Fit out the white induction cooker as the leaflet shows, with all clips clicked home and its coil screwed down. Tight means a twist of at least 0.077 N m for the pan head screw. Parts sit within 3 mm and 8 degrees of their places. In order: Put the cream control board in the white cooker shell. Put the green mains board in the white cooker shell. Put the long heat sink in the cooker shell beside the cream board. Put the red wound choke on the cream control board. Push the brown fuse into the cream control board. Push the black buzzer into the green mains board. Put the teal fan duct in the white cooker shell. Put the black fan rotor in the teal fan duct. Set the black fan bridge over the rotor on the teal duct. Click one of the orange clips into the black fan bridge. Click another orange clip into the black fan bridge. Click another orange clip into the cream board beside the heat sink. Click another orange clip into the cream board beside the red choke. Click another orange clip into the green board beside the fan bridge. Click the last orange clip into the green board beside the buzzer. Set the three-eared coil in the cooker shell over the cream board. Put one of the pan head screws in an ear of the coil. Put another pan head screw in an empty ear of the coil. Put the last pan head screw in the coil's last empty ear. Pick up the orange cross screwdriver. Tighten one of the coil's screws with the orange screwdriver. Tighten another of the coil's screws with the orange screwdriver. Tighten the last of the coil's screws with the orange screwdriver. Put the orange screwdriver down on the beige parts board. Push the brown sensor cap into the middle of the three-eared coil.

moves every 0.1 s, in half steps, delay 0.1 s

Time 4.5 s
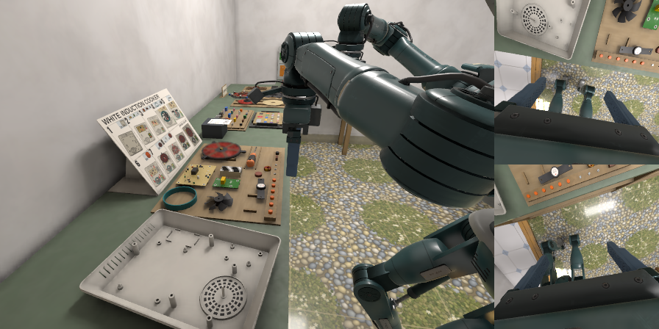C528 R567549431500600500523500597110e619507483 L525563371500600501521500598110e544523301

hold
R500496500 L500496500
R500484500e500484500 L500482500e500482500
R500466500e500466500 L500466500e500466500
R500452500e500454500 L500452500e500454500
R500446500e500452498 L500446500e500452502
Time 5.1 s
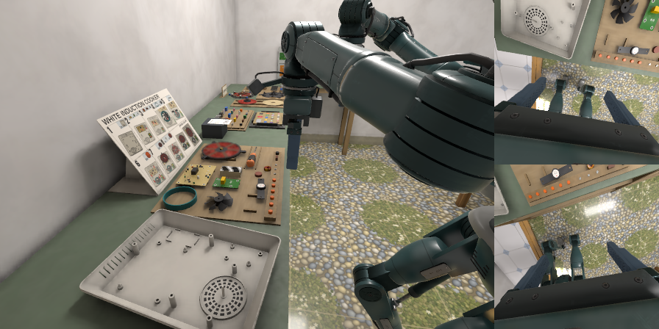C528 R567544431500600500523500597110e619503483 L525558371500600501521500598110e544519301

R500448500e500454498 L500448500e500452502
R500458500e500458500 L502458500e500458500
R500458500e500458500 L500460500e500458500
R500460500e500458500 L500460500e500458500
R500462500e500460500 L500462500e500460500
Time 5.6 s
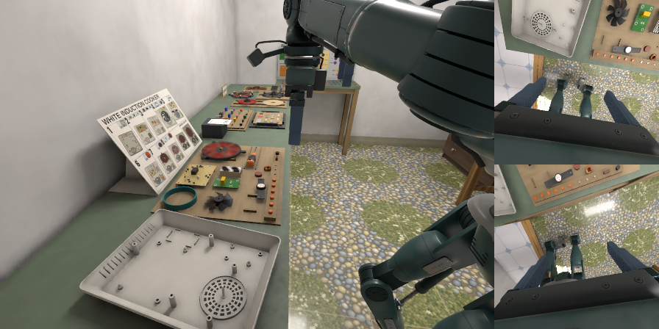C528 R567531431501600500522500597110e619491483 L525545371500600501521500598110e544507301

R500470500e500464502 L500470500e498466498
R500484500e500476502 L500484500e498478498
L500496500
hold
hold
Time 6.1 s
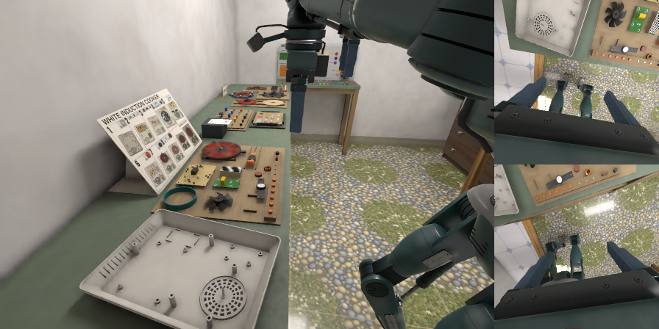C528 R567526431501600500523500597110e619484483 L525541371500600500521500598110e544500301

hold
hold
B502498497
B507494491
B513488484
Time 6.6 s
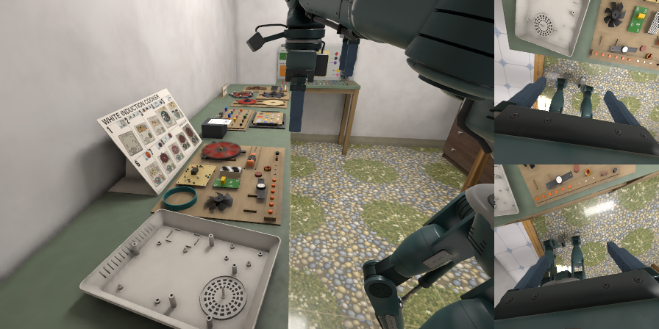C528 R567526431500600500523500597110e619484483 L524540372500600501522499598110e544500301

B519482477
B525476470
B529472464
B533469459
B536466455
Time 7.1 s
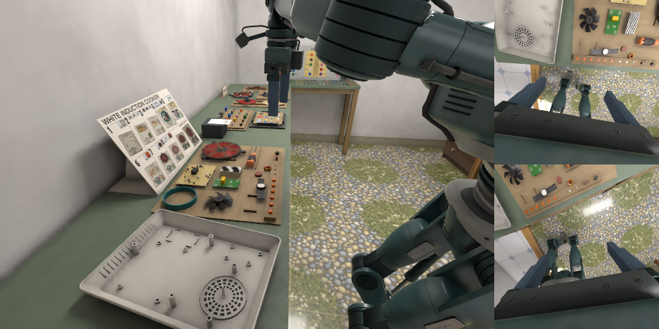C528 R566526453500600500533500594110e623484497 L517540399500600501532499595110e531500323

B539463452
B539461451
B539461450
B539461450
B539462450
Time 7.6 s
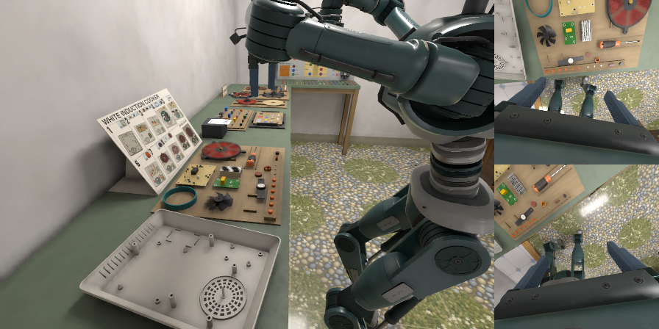C528 R569526490500600500549500587110e633484523 L512540446500600500548500588110e512500367

B536465454
B533468458
B530471462
B526476468
B521480474
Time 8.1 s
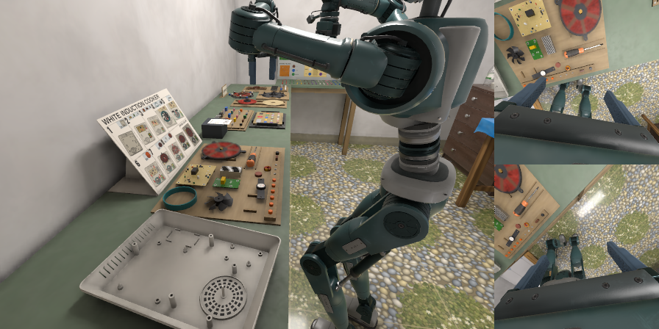C528 R578526522500600500563500578110e647484545 L514540487500600500561500579110e502500412

B515486481
B509491488
hold
hold
hold
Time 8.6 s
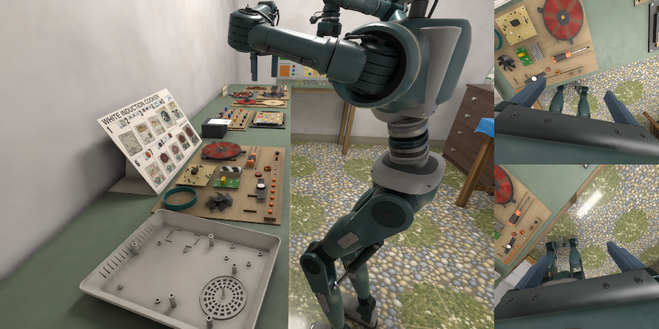C528 R582526532500600499566500575110e653484553 L516540500500600500565500576110e500500429

hold
hold
L491508495500492500460
L481518488500484500460
L470530483500474500460
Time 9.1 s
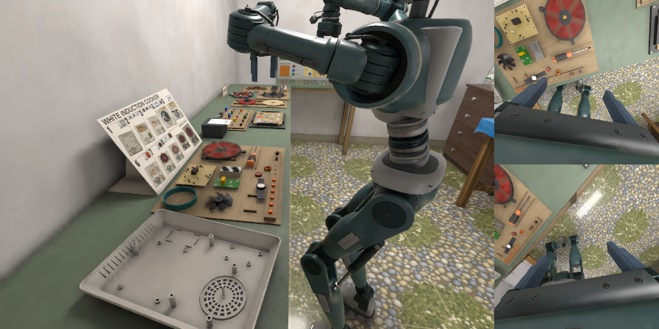C528 R582526532500600500566500575110e653484553 L515541499500600500562500578101e499500428

L464536479500468500460
L460540476500464500460
L459540474500462500463
L460538476500464500500
L457540474500464500500
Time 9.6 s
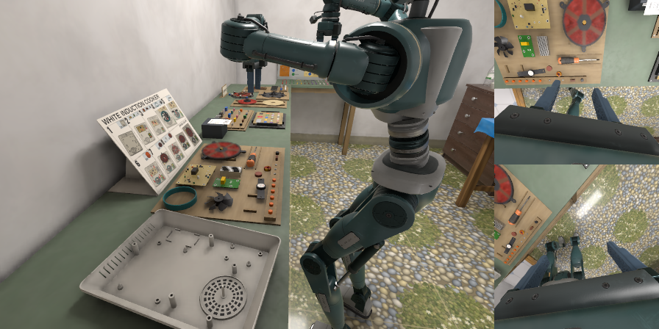C528 R582526532500600500566500575110e653484553 L505551493500600501535499593056e496505420

L458540476500464500500
L457540474500462500500
L459540474500462500500
L460540476500464500500
L460540476500464500500
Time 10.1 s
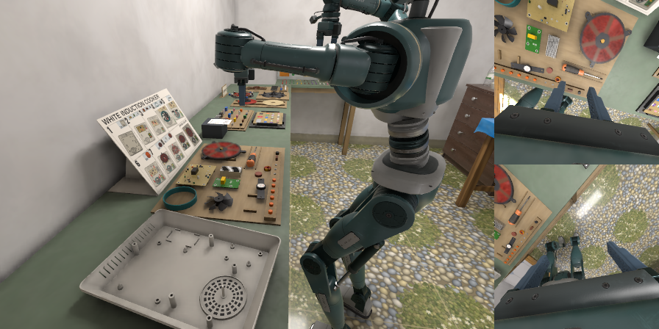C528 R582526532500600500566500575110e653484553 L494562486500600500502500600042e493510412

L458540476500462500500
L457542474500462500500
L460540476500464500500
L460540476500464500500
L460540476500464502500
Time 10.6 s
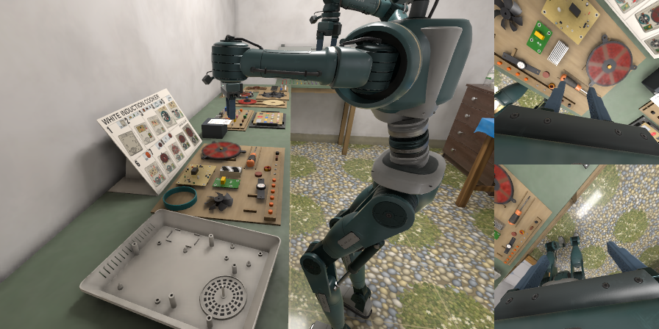C528 R582526532500600500566500575110e653484553 L483573479501600500469500595042e491515406

L457540474500464502500
L460540476500464500500
L458540476500462500500e499510488
L460540476500462500500
L459538474500464500500
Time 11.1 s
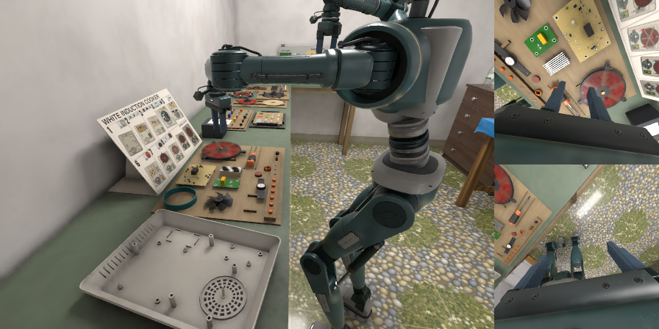C528 R582526532500600500566500575110e653484553 L472584473500600500438500579042e491520401

L459540474500464500500
L460542476500464500500
L458540476500462500500
L460540476500464500500
L460540476500464500500
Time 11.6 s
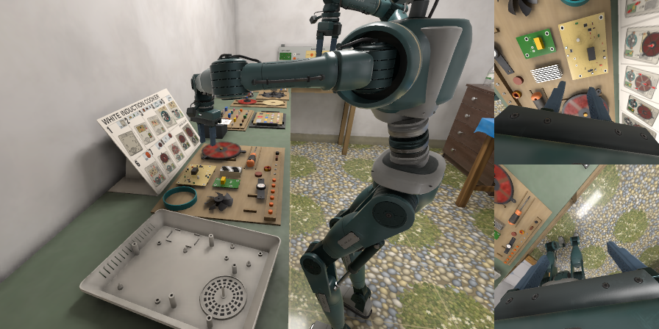C528 R582526532500600500566500575110e653484553 L461594466500600500416500554042e491524399

L460540476500464500500
L460540476500464500500
L462540475500464500500
L466538479500468502500
L477538486500478502500
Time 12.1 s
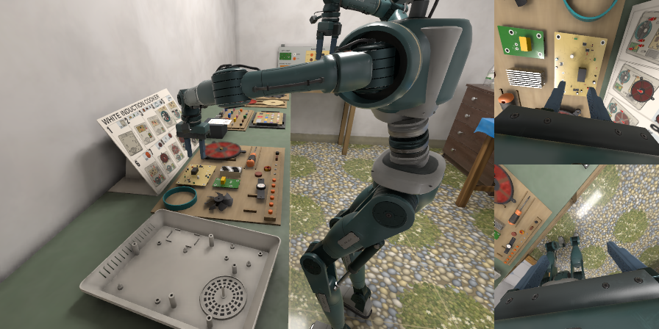C528 R582526532500600500566500575110e653484553 L451605459501600500403501523042e492529400

L487536493500490500500
L496522498
hold
L500500500
hold
L500502500498498500492
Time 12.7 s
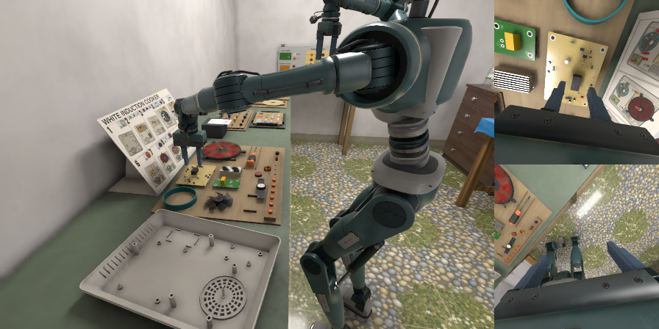C528 R582526532500600500566500575110e653484553 L448611458500600501401500516042e492533402

L500514500
L502526500500500502500
L502528500
L502526500
L502524500
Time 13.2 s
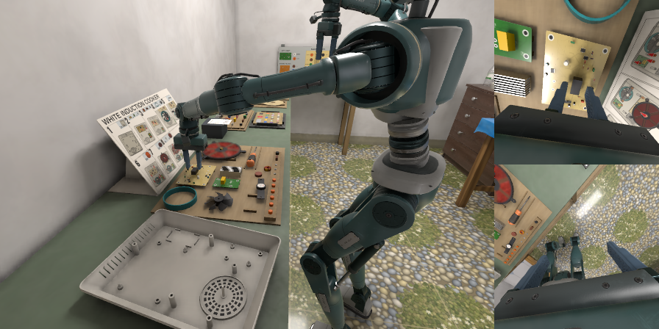C528 R582526532500600500566500575110e653484553 L448615458499600500401499516034e493535403

L500522500
hold
L500504500
L500500500
L500500500500500500478
hold
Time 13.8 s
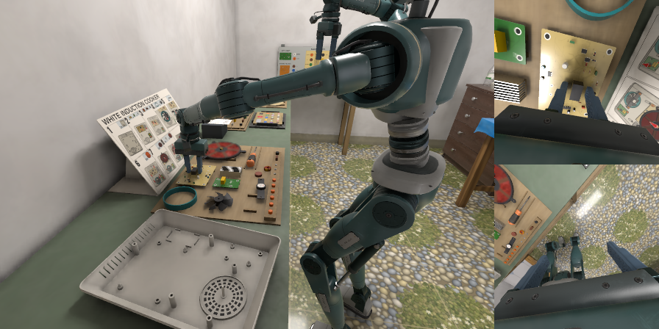C528 R582526532500600500566500575110e653484553 L449619458499600500401499516034e493537404

hold
hold
hold
hold
L500500500500500500493
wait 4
L500484500
L500464500
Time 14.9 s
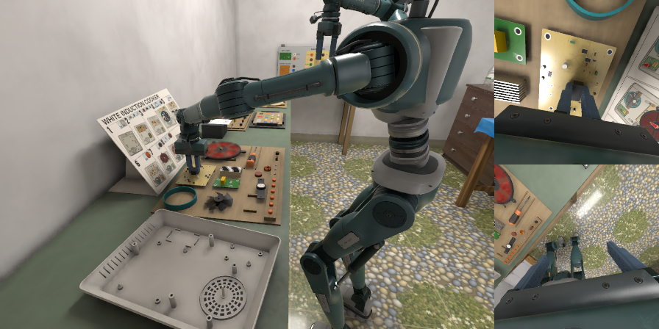C528 R582526532500600500566500575110e653484553 L449619458500600500401500516017e493537404

L500438498
L499424488
L498438454500502500500
L496462418500504500500
L496484394500504500500
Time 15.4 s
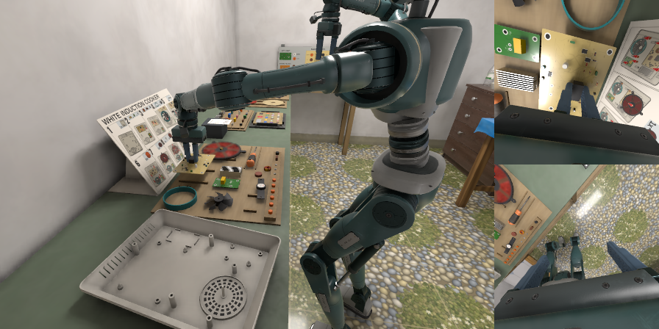C528 R582526532500600500566500575110e653484553 L449605454499600500401499516017e492530396

L496494392500506500500
L496500392498506498500
L496500390498506498500e521486424
L496500390500506500500e525482423
L496498390500506500500
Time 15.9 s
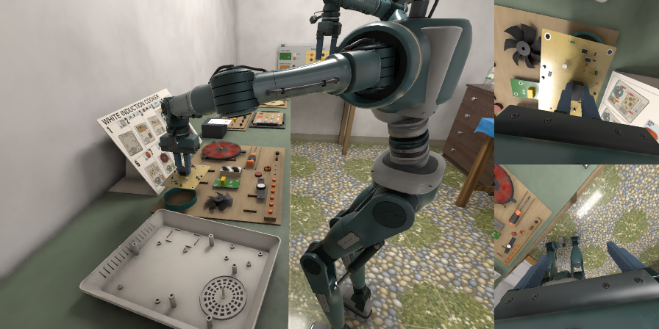C528 R582526532500600500566500575110e653484553 L448603426500600500402500521017e495526373

L496498390
L496498390500504500500
L496500390500506500500
L496500392500506500500
L496500392498506500500
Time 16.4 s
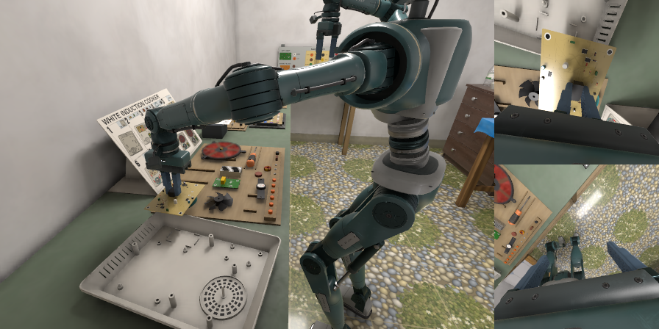C528 R582526532500600500566500575110e653484553 L447603396499600500403499526017e504523355

L496500392498506500500
L496498390500506500500
L496500392500506498500
L496504396
L496510410500504500500
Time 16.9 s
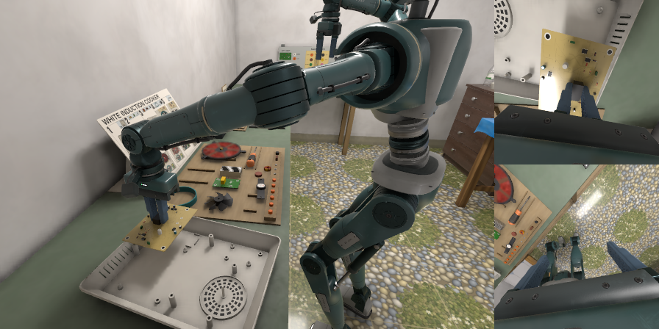C528 R582526532500600500566500575110e653484553 L446603367500600500405500531017e512522344

L498528436
L499546466
L499552488498502500500
L500546498
L502526500
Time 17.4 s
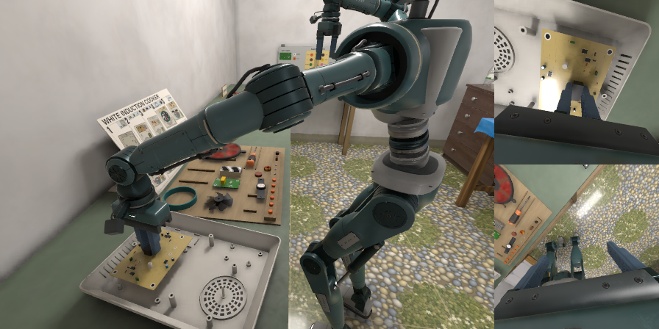C528 R582526532500600500566500575110e653484553 L445611353499600500406500533017e512523345

hold
hold
hold
L504508498502498500500
L505518493
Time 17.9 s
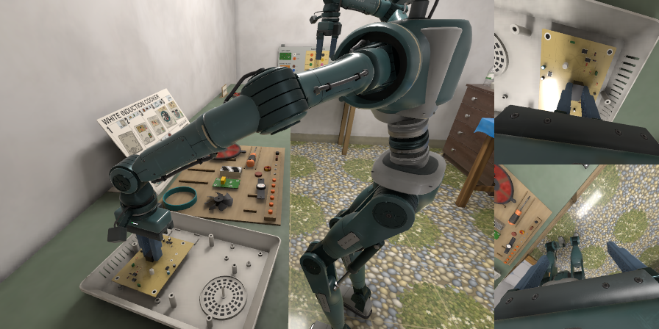C528 R582526532500600500566500575110e653484553 L445615353499600499406500534017e511524346

L505522493
L502518500
L500510502
hold
hold
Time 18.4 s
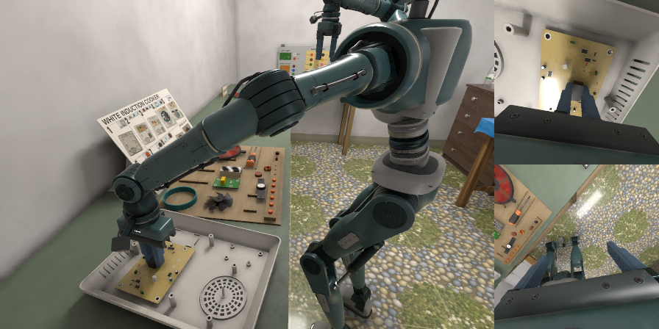C528 R582526532500600500566500575110e653484553 L446619352499600500406499533017e510525347

L500502500500500500511
hold
L500500500
hold
L500490500
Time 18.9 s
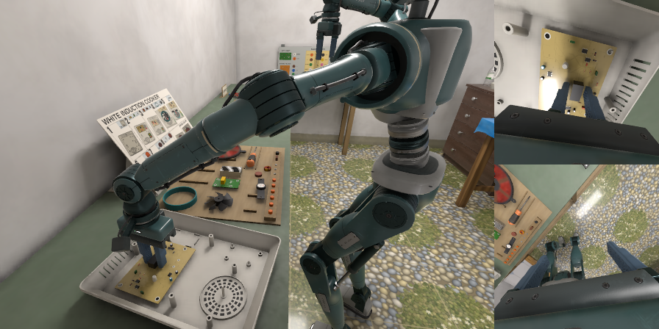C528 R582526532500600500566500575110e653484553 L446619352499600500406500533028e510525347

L500476500
L500456504500500500509
L505438512
L513444535500498500500
L524470570500496500500
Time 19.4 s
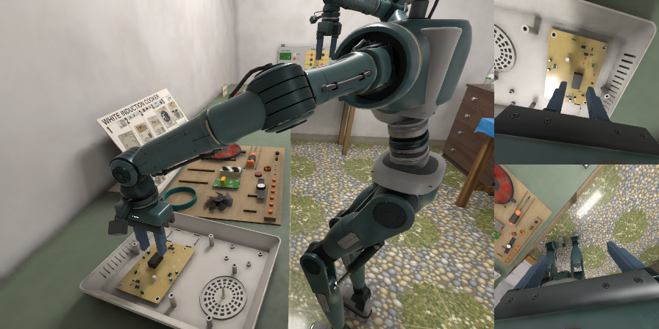C528 R582526532500600500566500575110e652484553 L447609354499600500405499533037e513522343

L533492593500494500500
L535498601500494500500
L535500601500494500500
L535500601502494500500
L537502601502494500500
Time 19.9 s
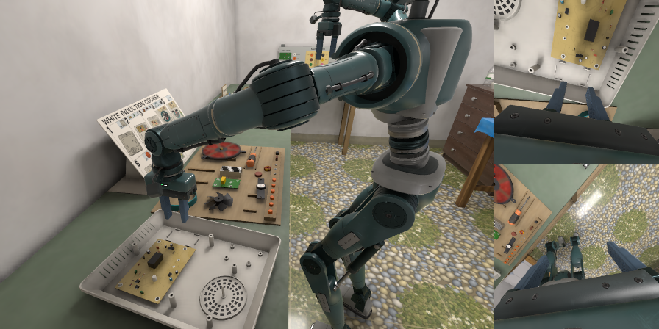C528 R582526532500600500566500575110e652484553 L455606378499600500404499528037e514521342

L535502601500494500500
L535500601500494500500e471506531
L535500599500494498500e467504537
L535500601500494500500e466504543
L535500601500494500500
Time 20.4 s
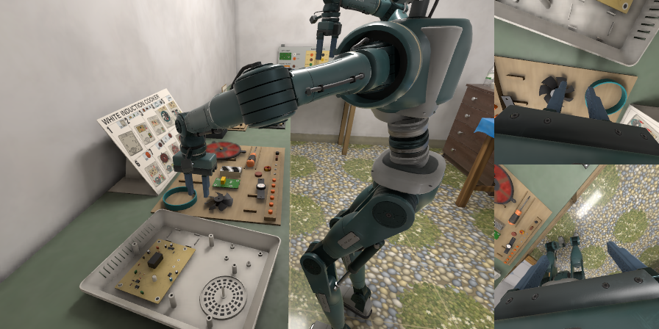C528 R582526532500600500566500575110e652484553 L465607405499600500403499523037e508523349

L537500601502494500500
L535500599502494500500
L535500599500494500500
L533500595500494500500
L527508576
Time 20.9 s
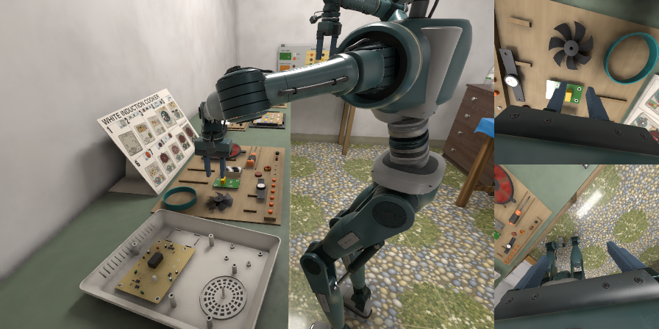C528 R582526532500600500566500575110e653484553 L474607432499600500402499517037e499526364

L516520547
L508524519500498500500
hold
L500502500
hold
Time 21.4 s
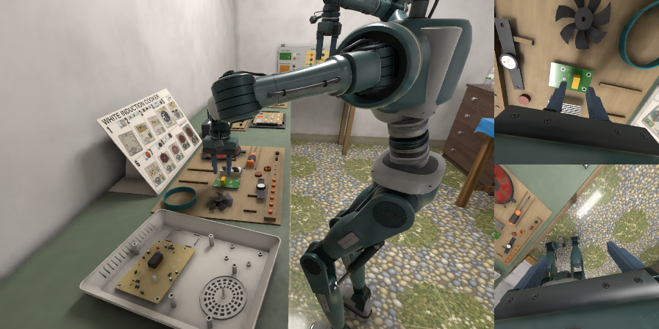C528 R582526532500600500566500575110e652484553 L478610441499600500401499515037e495529373

hold
hold
hold
L500500498
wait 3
L502514500500500500492
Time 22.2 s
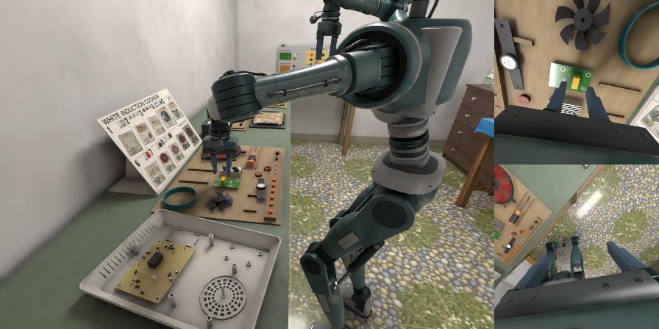C528 R582526532500600500566500575110e653484553 L477610440499600500401499515037e495529373

L502526498
L502530498500500498500
L502528500
L502524500
L500522500
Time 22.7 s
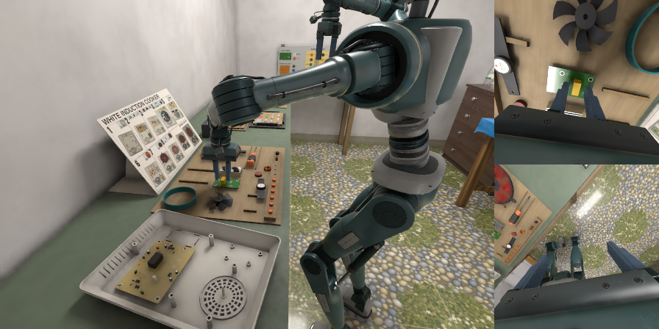C528 R582526532500600500566500575110e653484553 L478617440500600500401500515029e495531374

L500512500
hold
L500500500
L500500500500500500479
hold
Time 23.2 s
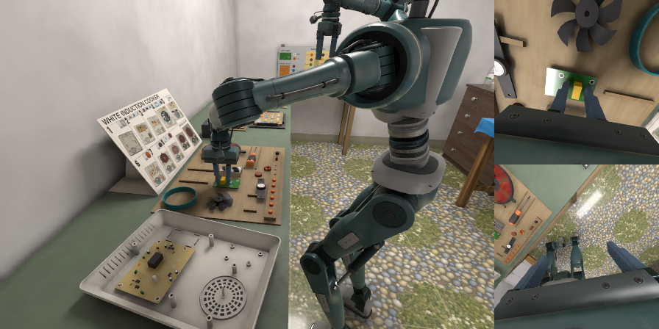C528 R582526532500600500566500575110e653484553 L478619440500600500401500515029e495532375

hold
L500500500
hold
hold
L500500500500500500496
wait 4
L500484500
L500462500
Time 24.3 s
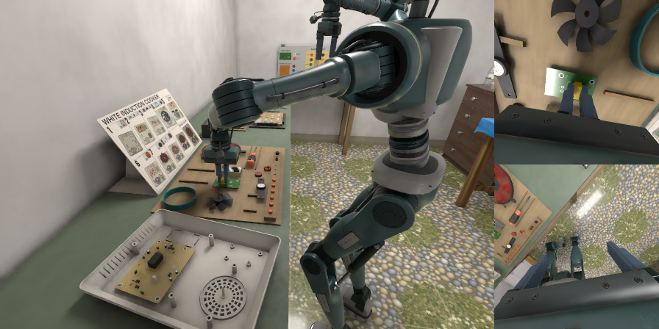C528 R582526532500600500566500575110e653484553 L478619440500600500401500515012e495532375

L500438496
L501426488
L508440455500504500500
L517462420500506500500
L521484396500506500500
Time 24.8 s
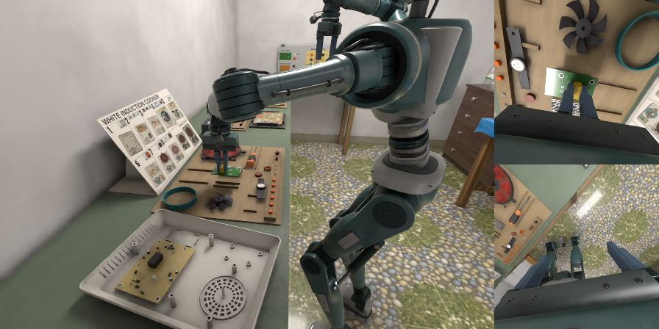C528 R582526532500600500566500575110e653484553 L479605436500600500401500517012e497527368

L522496392500506500500
L522502392500506498500
L522500392498506498500
L522500392498508498500
L522500392500508500500
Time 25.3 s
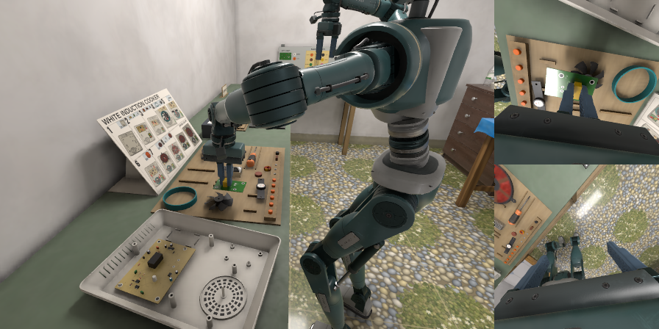C528 R582526532500600500566500575110e653484553 L484602408500600501402500522012e512521344

L522500392500506500500e583478436
L524500391500506500500e583482446
L522500394500506498500e582478454
L522500394500506500500e579478465
L521504396498508500500e577480469
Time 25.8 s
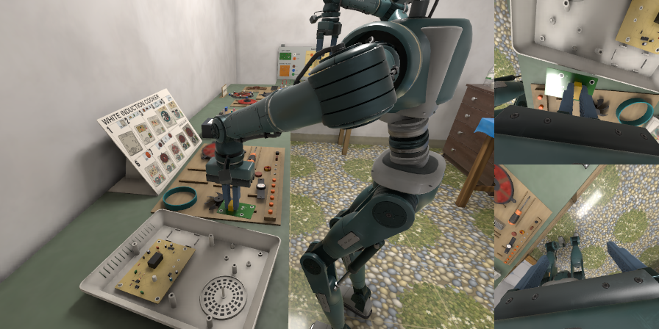C528 R582526532500600500566500575110e653484553 L491602380500600501404500528012e534515328

L520510408
L512528437500504498500
L507546465
L501550486498502500500
L500546496
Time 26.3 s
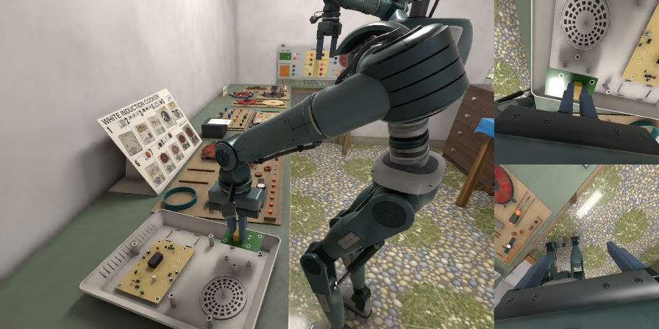C528 R582526532500600500566500575110e653484553 L495608360500600501405500532012e545512324

L500528500
hold
hold
hold
L500508502e498506500
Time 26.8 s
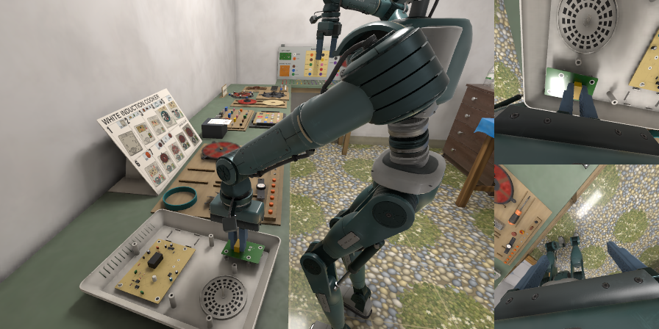C528 R582526532500600500566500575110e653484553 L495614359500600500406500533012e541512325

L500518504e494508501
L500522502e490510503
L500518502e490504503
L500510500
hold
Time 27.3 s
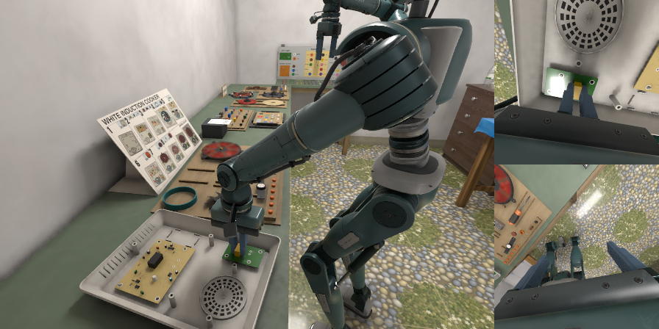C528 R582526532500600500566500575110e653484553 L495618359500600500406500533012e540514325

hold
hold
L500500500502498502511
hold
L500500500500500500500
hold
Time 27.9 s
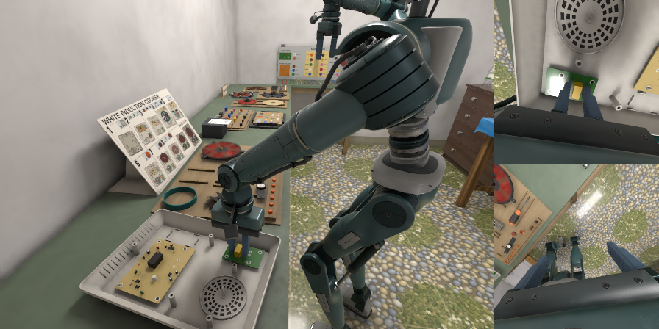C528 R582526532500600500566500575110e653484553 L495619359499600501405499532023e540514325

L500490500
L500474500
L499456508500500500540
L498442524500500500540
L495448551500498500540
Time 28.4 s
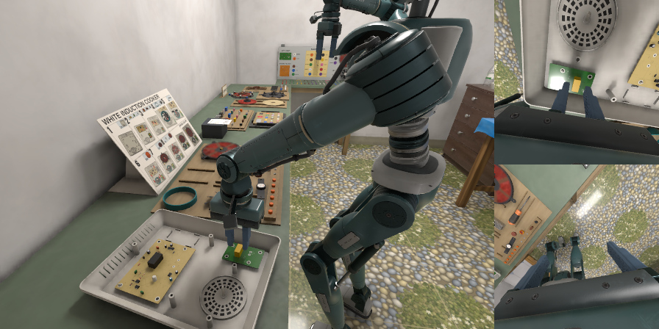C528 R582526532500600500566500575110e653484553 L495612361499600501405499532032e542513325

L492474583500494500540
L488494608500494500540
L486500614500494500540
L486500614500494500540
L488500612500494500500
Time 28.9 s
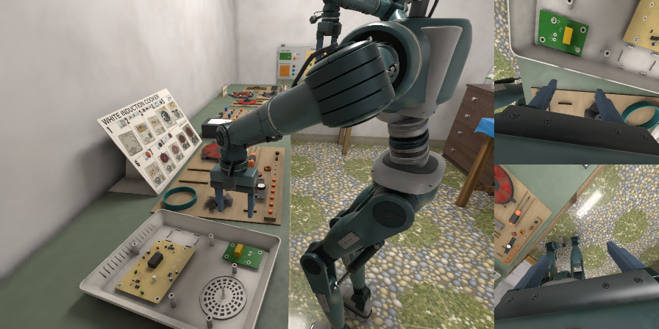C528 R582526532500600500566500575110e653484553 L492607385500600500404500528077e531515329

L488500614500494500500
L488500614502494500500
L488500614502494500500
L488500614500496500500
L486500612500496500500e434514590
